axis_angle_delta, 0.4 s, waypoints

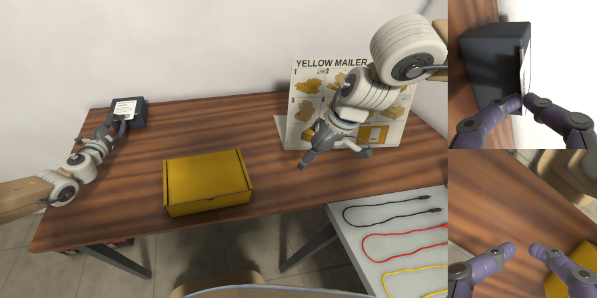R 360 -291 979, 9 10 -99, -53 85 4, 13, tips 0 -15 146, 0 14 147. L 686 240 936, 95 -27 -14, 15 0 99, 0, tips 0 8 146, 0 -7 147. Base. Camera 96 -15 1405, 63 -12 -76, -19 -98 0

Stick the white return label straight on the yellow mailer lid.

right position: 0.0 0.0 0.0; gripper: 1.3; thumb: 0.0 -0.1 0.0; index: 0.0 0.0 -0.1
left position: -0.1 0.0 0.3; thumb: 0.0 -2.1 -1.2; index: 0.0 3.1 -1.9
base: 0.0 0.0 0.0
